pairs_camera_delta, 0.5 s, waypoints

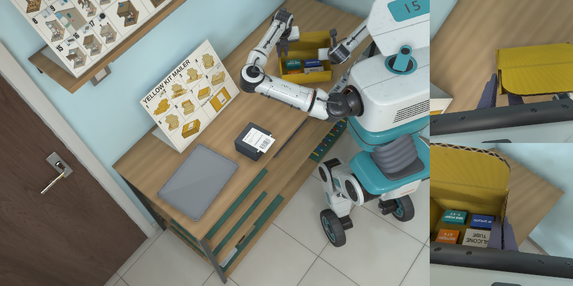R 515 -411 1724, 12 -25 96, 99 -5 -14, 2. L 305 -405 1713, 16 28 95, 98 -13 -12, 20. Base. Camera 1400, -15 -54 -83

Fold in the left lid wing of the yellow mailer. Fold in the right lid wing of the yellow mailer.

R: position x=+0 y=+0 z=+1 rotation rx=-0.2 ry=+0.0 rz=+0.1 grip=-2 | L: position x=-30 y=-16 z=-46 rotation rx=+0.5 ry=+5.5 rz=+12.9 grip=-1 | base forward=+0 left=+0 turn_left=+0.0
